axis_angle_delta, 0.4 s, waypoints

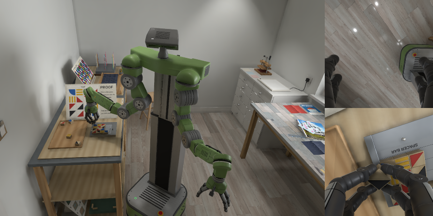R 151 -547 78, 1 -1 -100, -40 92 -2, 5, tips 19 -10 146, 18 11 146, -18 10 146, -18 -10 146. L 346 532 141, 0 0 -100, 0 -100 0, 126, tips 18 74 147, 18 -74 147, -18 -74 147, -18 74 147. Base. Camera 1140 673 1094, -74 -44 -50, -53 84 5

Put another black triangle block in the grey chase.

right position: -6.3 8.7 -0.1; rotation: 0.04 0.02 -1.00 22.7; gripper: 0.0; thumb: -0.1 0.9 -0.4; index: 0.0 -1.3 -0.6; middle: 0.0 -1.2 -0.5; ring: 0.0 1.1 -0.5
left position: 0.0 0.1 0.0; rotation: -0.85 -0.53 0.01 0.1
base: 0.0 0.0 0.0
